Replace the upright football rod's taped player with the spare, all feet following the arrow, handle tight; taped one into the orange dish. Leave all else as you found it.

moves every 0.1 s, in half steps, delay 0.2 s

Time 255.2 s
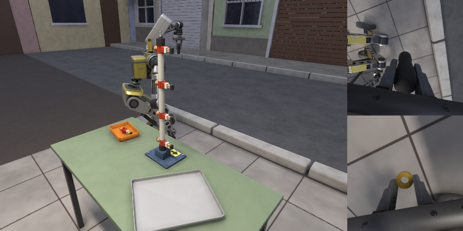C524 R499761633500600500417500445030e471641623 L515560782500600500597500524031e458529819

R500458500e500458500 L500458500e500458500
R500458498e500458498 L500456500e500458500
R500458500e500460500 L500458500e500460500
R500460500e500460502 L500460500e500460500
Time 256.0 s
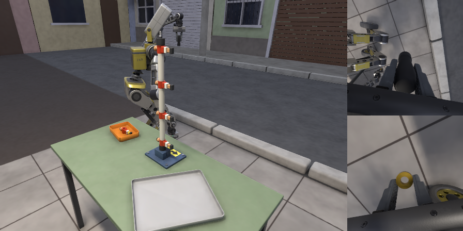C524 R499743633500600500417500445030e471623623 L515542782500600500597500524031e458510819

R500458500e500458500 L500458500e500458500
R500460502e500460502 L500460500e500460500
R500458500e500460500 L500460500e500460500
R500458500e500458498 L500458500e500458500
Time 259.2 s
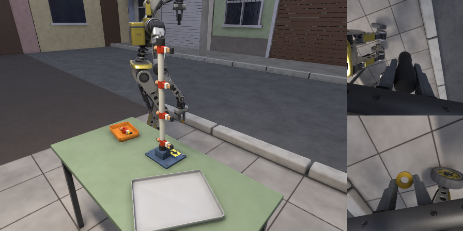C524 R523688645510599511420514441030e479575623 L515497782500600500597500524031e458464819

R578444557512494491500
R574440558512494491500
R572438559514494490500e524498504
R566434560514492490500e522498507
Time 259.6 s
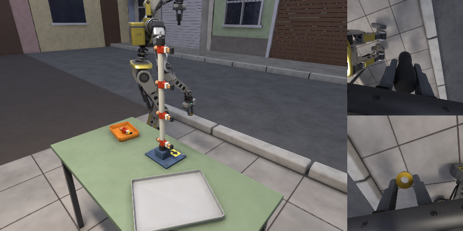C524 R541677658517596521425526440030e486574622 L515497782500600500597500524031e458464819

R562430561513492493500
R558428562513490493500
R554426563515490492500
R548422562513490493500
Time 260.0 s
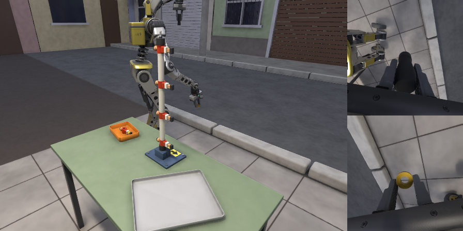C524 R556662671522593531430537439030e491573623 L515497782500600500597500524031e458464819

R544420561513490495500
R538418563513488495500
R536416561513488495500
R529414561511488495500
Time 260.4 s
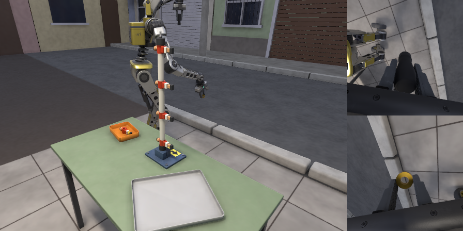C524 R567645685523588542437547438030e498572625 L515497782500600500597500524031e458464819

R525412562511486495500
R519408561511486495500e529494518
R514406558512486497500
R510406557510484498500
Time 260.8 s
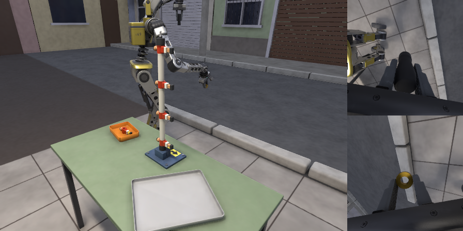C524 R574626699522583552445554436030e505569627 L515497782500600500597500524031e458464819

R506406556509482496500
R499404554509482496500
R494404551507482496500
R489402548505482497500
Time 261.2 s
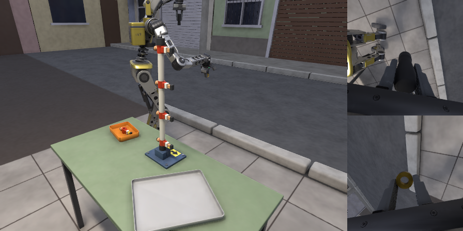C524 R577605711518578560455561435030e513567631 L515497782500600500597500524031e458464819

R485402547503482497500
R477402543503480497500
R473402540501478498500e537476532
R467404535500478498500
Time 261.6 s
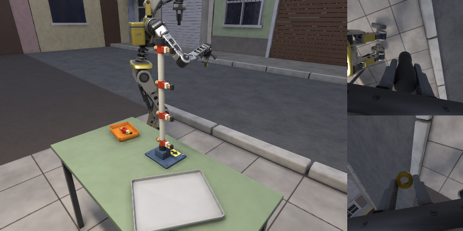C524 R574584722511575565466564432030e521562635 L515497782500600500597500524031e458464819

R464404531497478497500
R459404526495478495500
R454404522492478494500
R450406516490478492500
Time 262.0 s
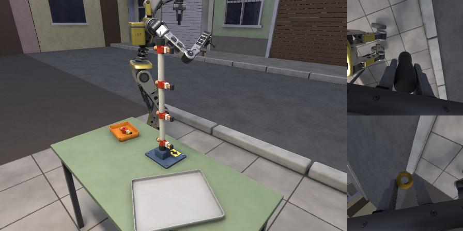C524 R567562730502575566479565427030e529556642 L515497782500600500597500524031e458464819

R447410511488478493500
R445412503484478492500e543422523
R441412496479480491500e545394508
R441414486477484489500e539378501
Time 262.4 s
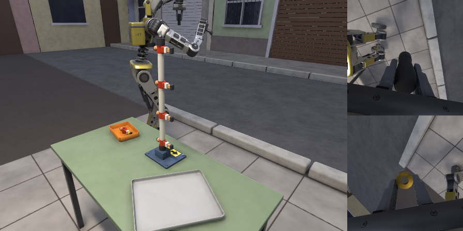C524 R556542734496580560495559420030e538544650 L515497782500600500597500524031e458464819

R439418480474486486500e529370501
R440420474471488484500e517362504
R443422469469492483500e502358501
R446426464469498481500e488358501
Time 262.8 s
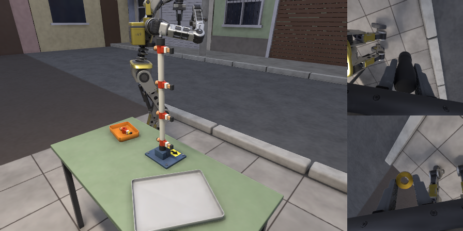C524 R543523731497590544511544411030e547519651 L515497782500600500597500524031e458464819

R449430461469504481500e473362500
R451434460471508480500e458366498
R456438461473510482500e447376494
R465450467480508484500e449404494
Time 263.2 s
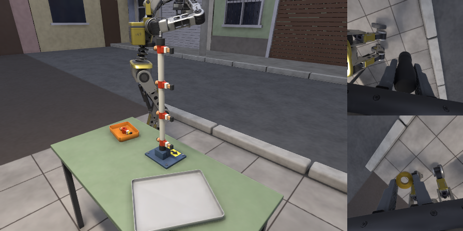C524 R531507723510597521518519403030e544487651 L515497782500600500597500524031e458464819

R476466477487506489500e460436495
R487484489492504494500e477466499
hold
hold
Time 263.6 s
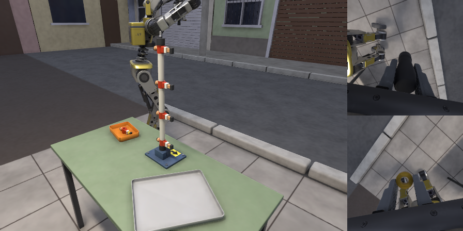C524 R523496716522597504512501401030e534466650 L515497782500600500597500524031e458464819

hold
R500498500
B501500498
B504500494
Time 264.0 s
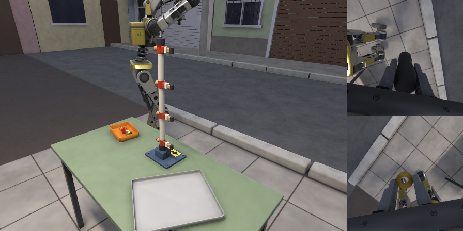C524 R522495716523597503512500401030e533465650 L515497782500600500597500524031e458464819

B508500490
B512500486
B515500481
B518500477
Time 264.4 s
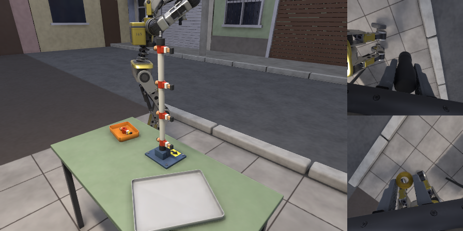C524 R525495715523597502510500400030e534465649 L519497781500600500598500521031e461464820

B521499473
R502500500 L502500500 B524499469
B527499465
B530499462
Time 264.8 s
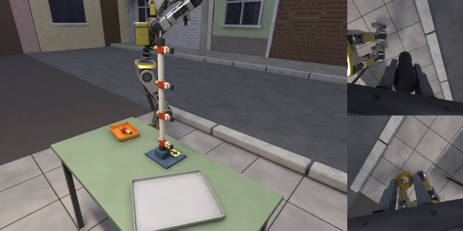C524 R534495711523597500502500400030e537465645 L532497777500600500599500514031e476464820

B533499458
B536499454
L501500498 B539498450
B542498447
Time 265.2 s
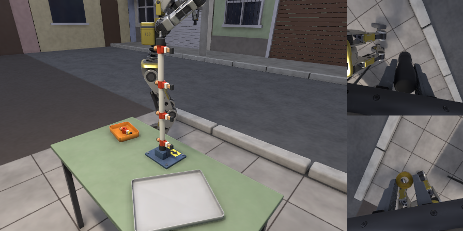C524 R547495703523597498490500401030e543465638 L554497769500600500600500502031e503464819

B544498444
R500500498 B546497441
R500500498 B548497438
B551497435
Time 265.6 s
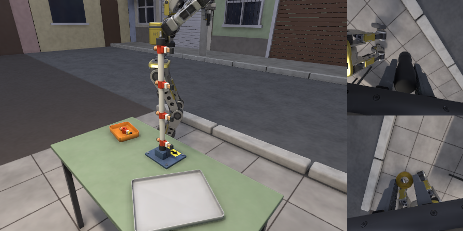C524 R564495690522597494473500404030e548465627 L582497754500600500599500485031e538464812

B553497432
B555496430
B557496427
B558496425
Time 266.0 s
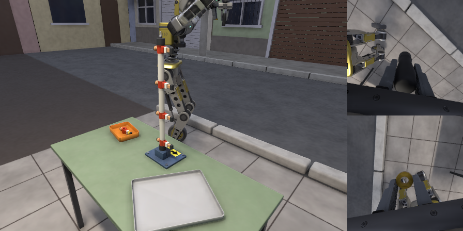C524 R581495671520597489454500411030e553465612 L611497729500600500594500465031e580464795

B560496423
B561496422
B563495420
L500500498 B564495418
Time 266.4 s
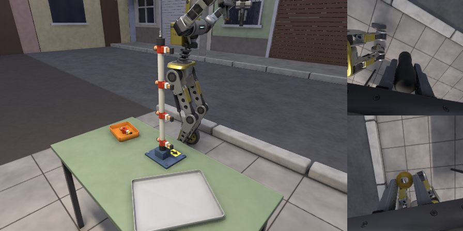C524 R595495644518597485435500424030e554465594 L638497694500600500583500444031e622464767

B565495417
B565495416
B566495416
B566495415
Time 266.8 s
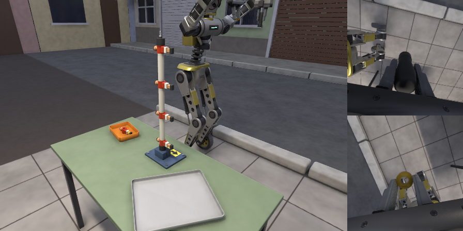C524 R603495613513597481418500443030e551465575 L658497650500600500566500425031e660464725

B567494414
B567494414
B567495414
B566495414
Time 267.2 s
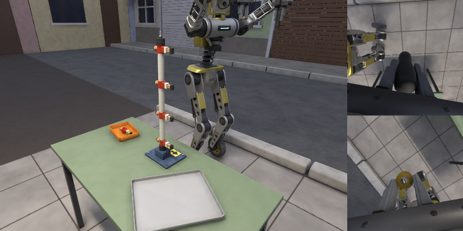C524 R603495580508597478406500467030e542465557 L665497601500600500545500410031e687464673

B566495415
B566495416
B566495416
B565495417
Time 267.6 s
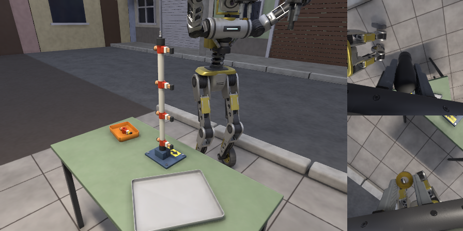C524 R594495548502597477400500492030e529465541 L659497552500600500520500402031e699464615

B563495419
B562495420
B561496421
B560496423
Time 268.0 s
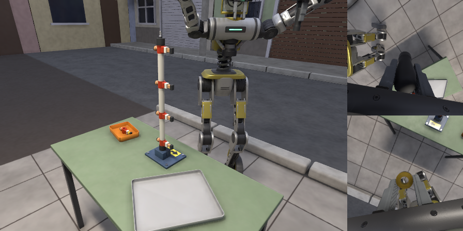C524 R577495520496597477402500518030e513465530 L642497507500600500494500400031e696464558

B558496426
B556496428
B554496430
B553497433
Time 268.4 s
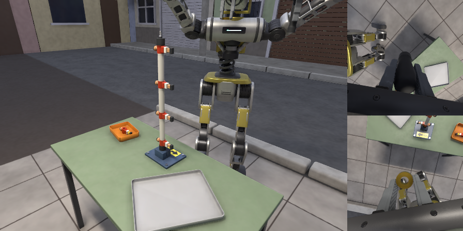C524 R556495498491597479408500540030e496465523 L616497471500600500471500404031e681464507

B551497436
B548497438
B546498441
B543498444
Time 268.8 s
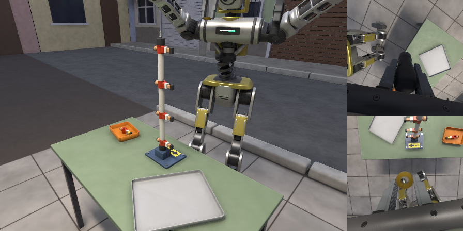C524 R534495484487597481419500558030e480465521 L587497445500600500452500412031e657464467

B541498448
B538498451
B535499455
B532499458
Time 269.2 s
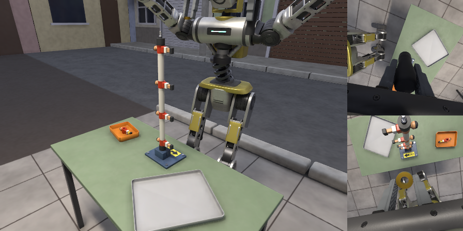C524 R514495477484597484430500571030e467465522 L560497429500600500438500422031e632464438

B530499462
B527499466
L502500500 B524499470
B520500474
